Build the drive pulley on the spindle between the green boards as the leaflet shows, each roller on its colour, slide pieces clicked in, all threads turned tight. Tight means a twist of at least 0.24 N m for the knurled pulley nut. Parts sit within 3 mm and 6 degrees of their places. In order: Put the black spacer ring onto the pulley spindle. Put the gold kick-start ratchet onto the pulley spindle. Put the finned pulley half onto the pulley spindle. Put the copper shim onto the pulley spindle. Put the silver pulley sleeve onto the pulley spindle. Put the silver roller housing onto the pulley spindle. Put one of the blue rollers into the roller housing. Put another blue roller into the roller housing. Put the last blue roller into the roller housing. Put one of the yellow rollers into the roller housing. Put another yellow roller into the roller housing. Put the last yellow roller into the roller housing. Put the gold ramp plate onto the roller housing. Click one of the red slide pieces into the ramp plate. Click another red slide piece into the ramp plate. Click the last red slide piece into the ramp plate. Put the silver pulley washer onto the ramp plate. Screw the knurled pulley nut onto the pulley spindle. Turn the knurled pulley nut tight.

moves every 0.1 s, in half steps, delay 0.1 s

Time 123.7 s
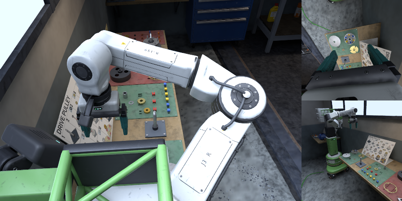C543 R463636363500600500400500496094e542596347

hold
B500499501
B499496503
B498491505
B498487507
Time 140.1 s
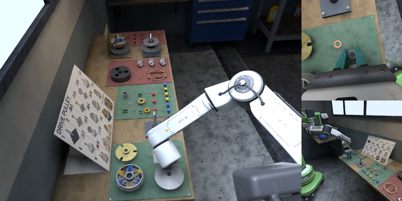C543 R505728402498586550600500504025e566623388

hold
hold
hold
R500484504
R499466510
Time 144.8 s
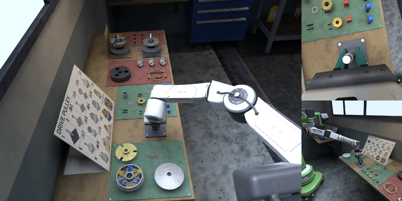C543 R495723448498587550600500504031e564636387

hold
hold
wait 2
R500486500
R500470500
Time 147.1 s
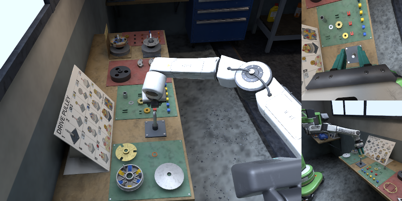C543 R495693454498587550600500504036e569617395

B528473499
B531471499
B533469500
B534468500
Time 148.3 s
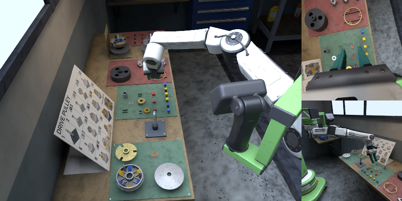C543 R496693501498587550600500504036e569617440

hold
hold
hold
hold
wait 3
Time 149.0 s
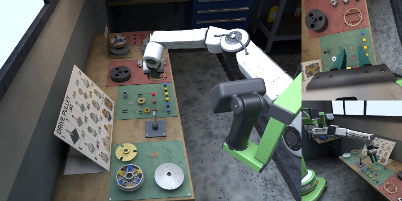C543 R495693501498587550600500504036e569617441

R490510497500496500523
R477524494500490500500
R459548487500482500500
R443568482500476500500
R436582479500476500500
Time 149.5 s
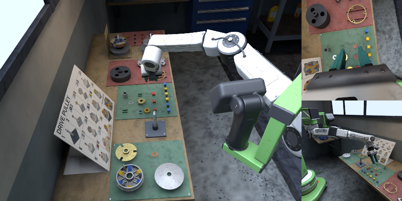C543 R489700499494587549599500513048e564625439

R440584480500476500500
R457576485500482500500
R473564490500488502500
R486544495502494502500
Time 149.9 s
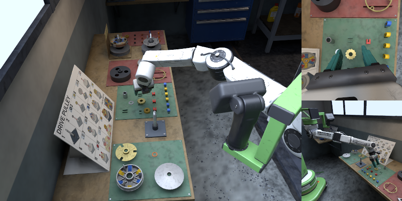C543 R479716496487587548596499527059e557635437

R496528498
R500512500
R500504500
hold
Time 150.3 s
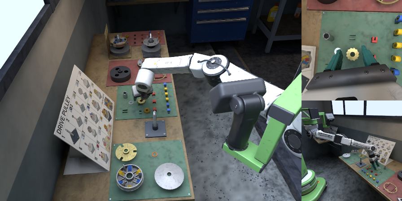C543 R477723495485586548596500529059e555640435

hold
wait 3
R500498502
hold
R500498500
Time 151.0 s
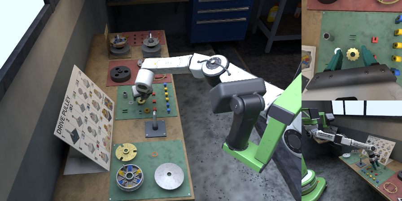C543 R477722495485586548596500529059e555640435

hold
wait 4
R502508498498498500500
R502518496498498500477
R502522498
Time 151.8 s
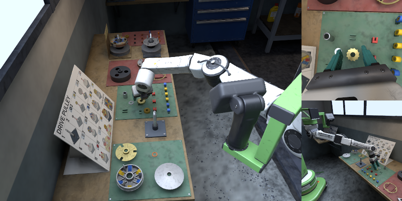C543 R477724495485587547595500530059e555641435

R500516500
R500508500
R500502498
hold
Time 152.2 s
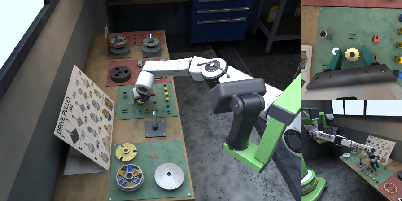C543 R477727495485587547595500530057e555643435

hold
hold
hold
R502482498500498500492
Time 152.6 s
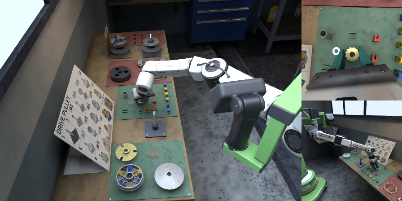C543 R477727495485587547595500530042e555643435

R503460492500494500500
R510434471500480500500
R518422445500462500500
R528420416500444500500
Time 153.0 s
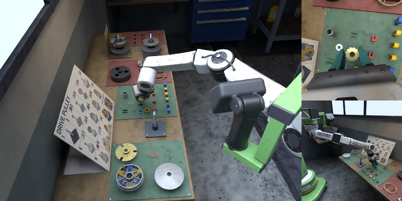C543 R478717491480587546592500540042e560636438

R532428395498430500500
R536432387498424500500
R535436385498422500500
R534442391498428500500
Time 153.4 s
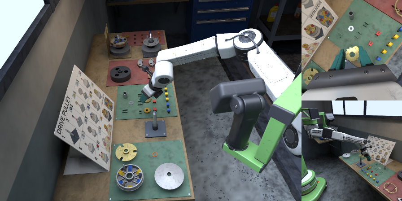C543 R487700466459587528556500583042e587618445

R531452401498436500500
R526472420500446500500
R519492438500458500500
R511510461498474500500
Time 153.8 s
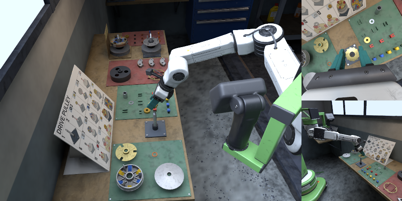C543 R493694449451587510520499598042e600617445

R505518482
R502514496
hold
hold
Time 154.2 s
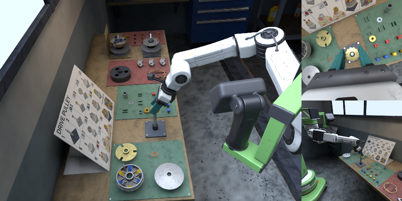C543 R493697447451587507515500599042e600620445

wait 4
R498500498
R498504496
R500512498502500502500
R500518498
R500522500500500500500
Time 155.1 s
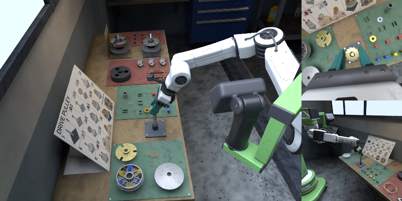C543 R493698446450586508515500599042e600620446

R500526500
R500530500
R500534498
R502550500
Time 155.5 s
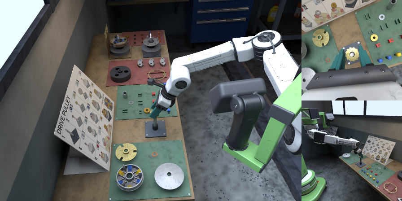C543 R493704446450586508515500599042e599623446

R500560500
R500562500
R500552500
R500538500
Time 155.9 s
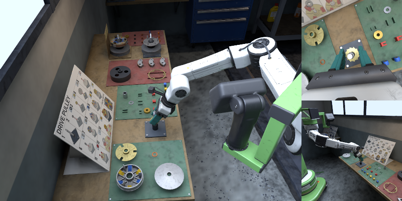C543 R493717446450587508515500599042e597632446

R500522500
R500508500
hold
R500500500
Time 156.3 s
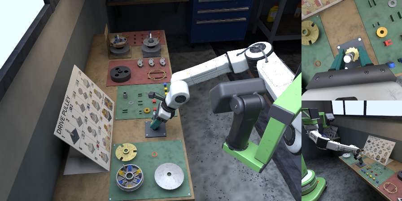C543 R493721446450586508515500599042e596634446

hold
hold
hold
R500500500500500500511
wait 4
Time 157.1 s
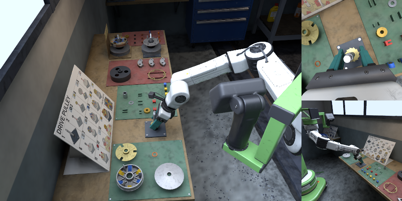C543 R493721447450586508515500599052e596634446

hold
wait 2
R500480500
R500456500
R500424500
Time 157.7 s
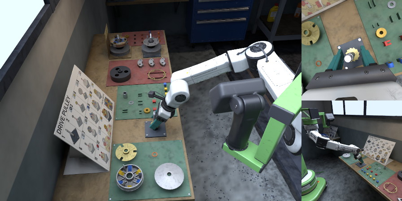C543 R493717447450586508515500599053e597632446

R500402498
R500400498
R502414500e510442493
R500440500e504458494
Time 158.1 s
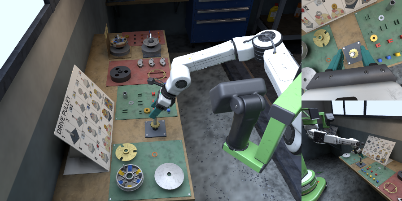C543 R493700446450586508515500599053e599622446

R500462500e502478496
R500484498e504496500
hold
R500500500
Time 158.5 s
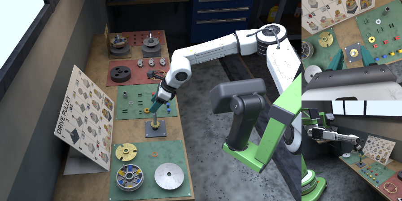C543 R493693446450587508515500599053e601616445

hold
hold
hold
B498502500
B489509499
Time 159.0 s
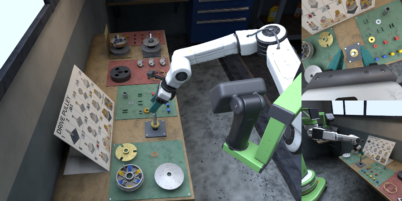C543 R493693446450587508515500599053e601617445

B479517497
B472523496
B471525497
B475522497
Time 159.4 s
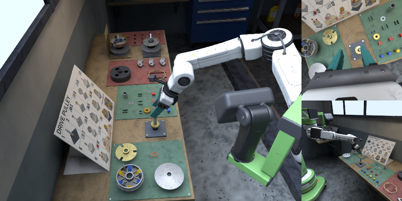C543 R495693435451587508516500599053e603617431

B482515498
hold
hold
hold
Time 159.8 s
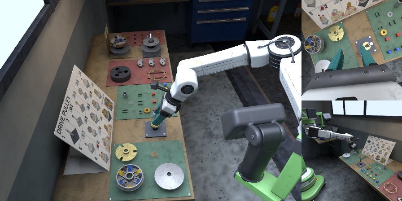C543 R496693428450586508517500599053e604617425

hold
hold
hold
hold
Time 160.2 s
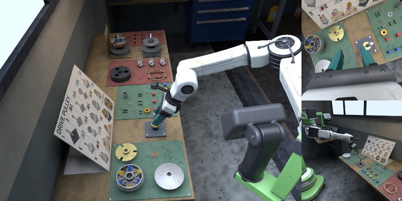C543 R496693428451587508517500599053e604617425

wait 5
R500500498
hold
R500500498
hold
hold
R506502494494504498470
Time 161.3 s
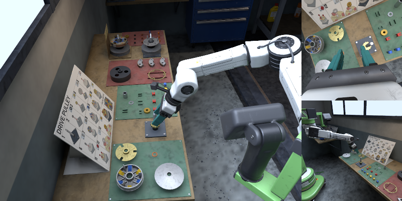C543 R496693428451587508517500599053e604617425

R513504485488508497500
R520506474478514496500
R526510466469518494500
R527512462464520497500
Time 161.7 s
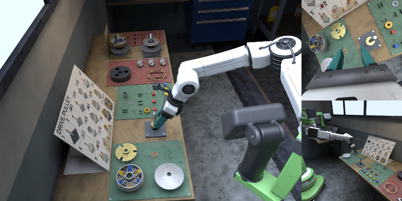C543 R500695423454589500526514596047e607619425

R529512462462520499500
R529510462462520503500
R527510460462520505500
R525510458461518509500
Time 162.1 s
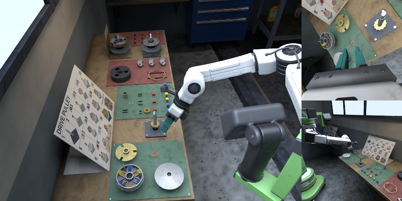C543 R506697415451586483539539583023e615627425

R525512458459516513500
R525512458459516517500
R523510456461516519500
R523510458461516521500
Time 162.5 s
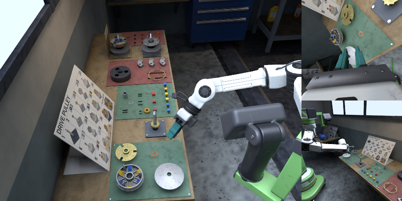C543 R512699406440572466542565563023e629644421

R523510458462516525500
R523510458462514527500
R523508458462514529500
R523508458462516533500
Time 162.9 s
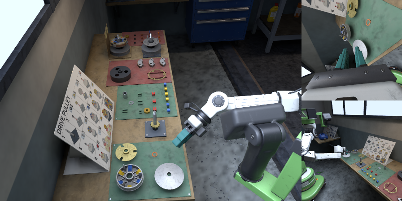C543 R517702397424548456534587536023e643668408

R523508460465516535500
R525512460467516537500
R523520462469514536500
R520542468474512532500
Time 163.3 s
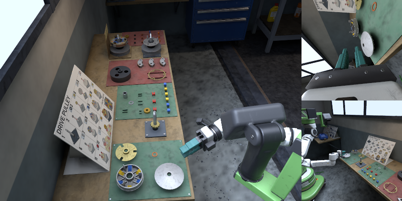C543 R522704389410515458512599510023e651694380

R514564477480510526500
R509574485489506515500
R503570492
R500552498
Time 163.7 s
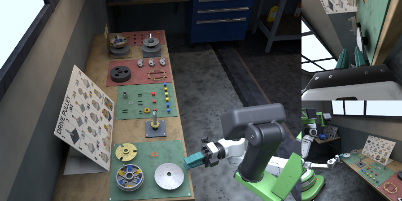C543 R524718386407500462499600500023e647707363

R500532500
R500514500
hold
hold
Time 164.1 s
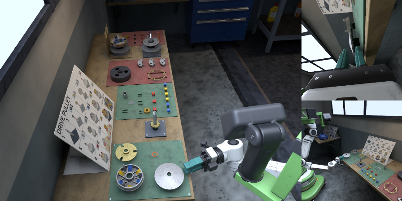C543 R524723385408500462500600500023e646708362

hold
hold
R500500500
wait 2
R490502495
R475502490498502500500
R465502487
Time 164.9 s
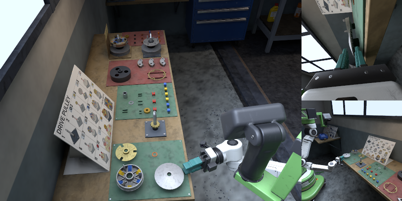C543 R522723385407500462500600500023e645708362

R463500485500500500477e474514500
R467500486
R475500490
R488500495
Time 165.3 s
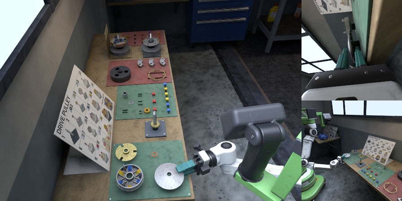C543 R515723382407500462500600500015e640711363

hold
hold
hold
hold
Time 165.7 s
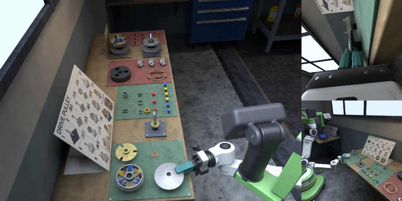C543 R514722382407498462498600499010e639711362

hold
R498490498
R498468500
R497428510500502498500
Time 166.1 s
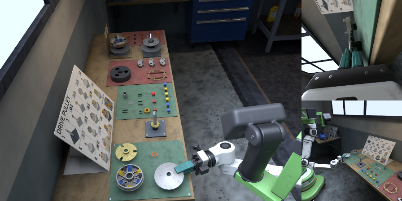C543 R514720382407500462500600500010e641710364

R494404527498504502500
R491402561498510506500
R485416589499514508500e479494536
R480438612497518510500e464504531
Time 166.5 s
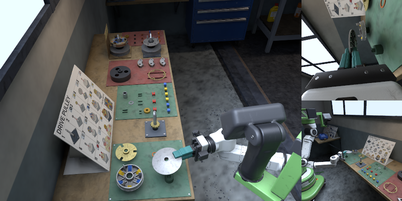C543 R512701393405498468498600499010e641706373

R479460626497520510500
R478474634497522512500
R478482634497524512500
R478488632497524510500
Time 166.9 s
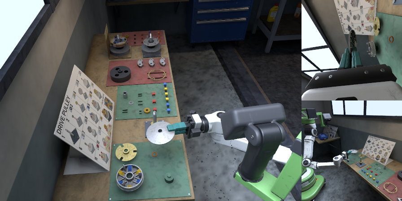C543 R507694420402490482490599498010e630706381

R481490626499522510500
R484496606501518508500
R488504581500514506500
R492512553498510504500
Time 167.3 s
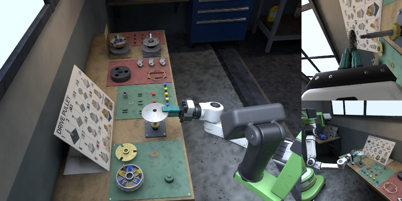C543 R503693443401484494484599499010e620705388

R498518526498506504500
R501514508
hold
hold
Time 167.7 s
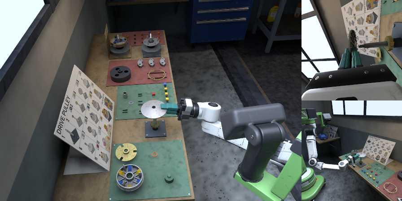C543 R502696446402483497483599499010e618706387

R500500498
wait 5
R502500502502500504500
R504502504502500506500
R504510502
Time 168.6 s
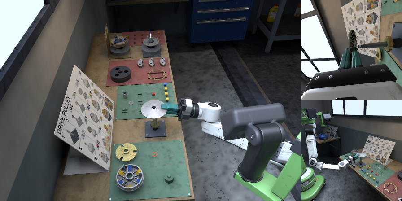C543 R503696446402481497481598500010e617706387

R502518500
R500526500
R500528500
R500526500
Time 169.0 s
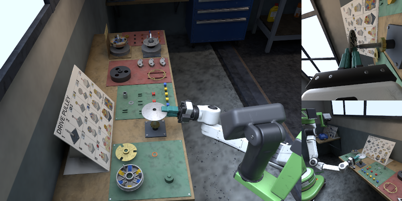C543 R503701446402481497481598500010e615707386

R500520500
R500512500
hold
hold
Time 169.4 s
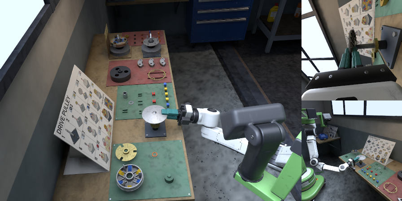C543 R503704447402481497481598500010e614708385

hold
R500508498
R500522498500500500510
R500528500500500498505
R498524502500500496508
